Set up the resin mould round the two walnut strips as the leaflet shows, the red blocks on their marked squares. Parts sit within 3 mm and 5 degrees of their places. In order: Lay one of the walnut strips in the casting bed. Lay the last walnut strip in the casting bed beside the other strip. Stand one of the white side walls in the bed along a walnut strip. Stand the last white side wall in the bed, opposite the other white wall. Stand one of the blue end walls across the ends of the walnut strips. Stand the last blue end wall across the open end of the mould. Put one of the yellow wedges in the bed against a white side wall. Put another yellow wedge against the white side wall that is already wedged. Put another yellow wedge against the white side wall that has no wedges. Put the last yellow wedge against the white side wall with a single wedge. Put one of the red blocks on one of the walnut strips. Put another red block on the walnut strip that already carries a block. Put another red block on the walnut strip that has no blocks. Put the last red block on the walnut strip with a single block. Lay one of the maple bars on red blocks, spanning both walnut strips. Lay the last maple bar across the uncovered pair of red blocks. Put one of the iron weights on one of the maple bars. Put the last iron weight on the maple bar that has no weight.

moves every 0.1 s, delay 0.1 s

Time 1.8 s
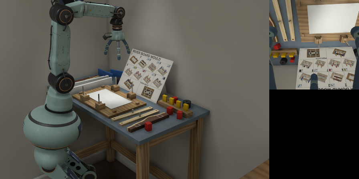C522 R472651751500600500487500599142t500418647i571541647m429541647e402582699

hold
B500501502
B499505508
B497510515
B496516523
B495521530
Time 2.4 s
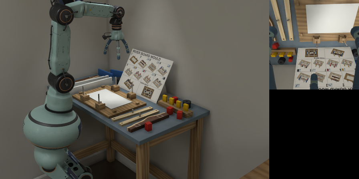C522 R470651755500600500484500599142t500418647i571541647m429541647e401582703

B493524536
B492528542
B491531547
B490534551
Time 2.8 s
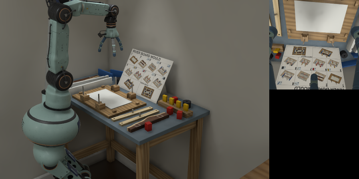C522 R458651773500600500472500596142t500418647i571541647m429541647e396582714

B490535553
B490536554
B489536555
B489536555
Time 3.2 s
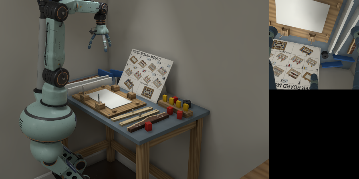C522 R439651796500600500457500590142t500418647i571541647m429541647e387582728

B490535553
B491533550
B491531547
B492527542
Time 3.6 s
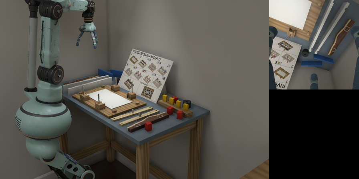C522 R417651815500600500444501583142t500418647i571541647m429541647e377582739

B493524536
B495519529
B496515522
B498510514
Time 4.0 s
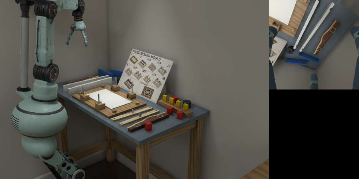C522 R401651825500600500435501576142t500418647i571541647m429541647e369582745

B499505507
hold
hold
hold
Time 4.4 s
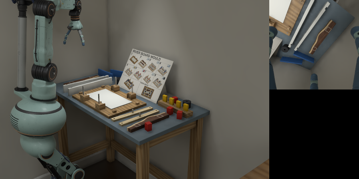C522 R398651827500600500434500575142t500418647i571541647m429541647e368582746

hold
R505504494t500502500i498499500m502499500
R513508486t500512500i490494500m510494500
R522513477i490494500m510494500
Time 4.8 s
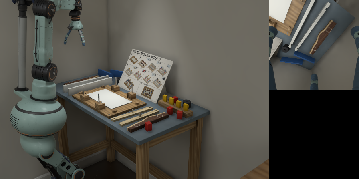C522 R400652825500600500434500575142t500420647i569540647m431540647e368582744

R530518469t500510499i491495499m509495499
R536523463t500507499i491495499m509495499
R540525459t500506500i490495500m510495500
R541525457t500505500i496497500m504497500
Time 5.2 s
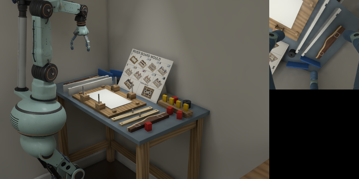C522 R413661811500600500434499575114t500434646i556532646m444532646e363582742

R542526457t500506500i495497500m505497500
R542526457t500507500i496498500m504498500
R542526457499501499500t500500501i493496500m507496500
R542526457t500513501i478487498m522487498
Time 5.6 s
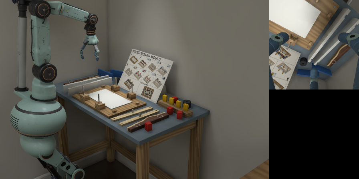C522 R431672793499600501434499575099t500441646i550529647m450529647e364582747

R542526457t500502500i500500501m500500501
R542526457t500501499i506503500m494503500
R542526458
R542526458
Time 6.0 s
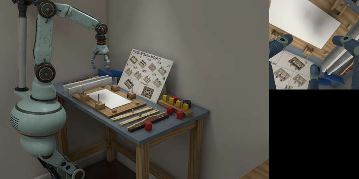C522 R449683774499600501435499576092t500444647i546526647m454526647e376584753

R543527457499501499500
R542527457
R542527456
R542526457
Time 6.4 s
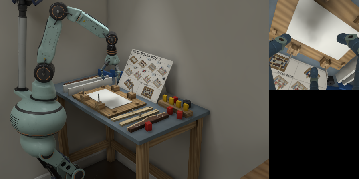C522 R466694756499600501435499576096t500444646i549528647m451528647e395589753

R542526458
R542526458
R542527457
R543527457500501499500
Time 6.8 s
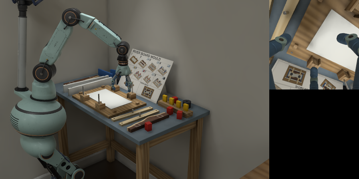C522 R484705737499600500435499576096t500444646i549528646m451528646e414599746

R543527457
R542527457
R542527457
R541526459
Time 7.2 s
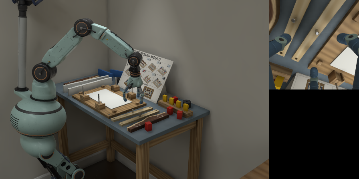C522 R502716718499600501436499577096t500444646i549528646m451528646e431614736

R539525461
R532521468
R524516476
R516510485
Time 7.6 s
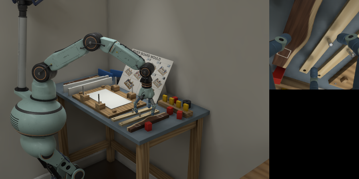C522 R517726703499600501436499577096t500444646i549528646m451528646e442631727

R510506491
R505503495
R502502497
hold
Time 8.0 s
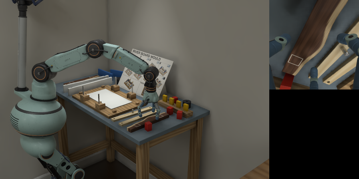C522 R521728699500600500436499577096t500444646i549528646m451528646e444636725

hold
hold
R500507501
R500514500
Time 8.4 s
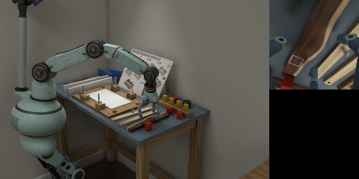C522 R521729699500600500436500577096t500444646i549528646m451528646e444636725

R500516500
R500513500
R500507500
R500503500
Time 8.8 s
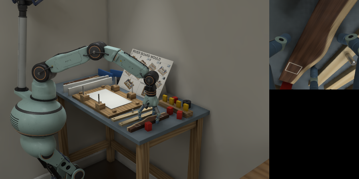C522 R521735699500600500436500577096t500444646i549528646m451528646e445639725

hold
hold
Rt500507500i494497500m505497500
Rt500513500i489494500m511494500
Rt500512500i489494500m511494500
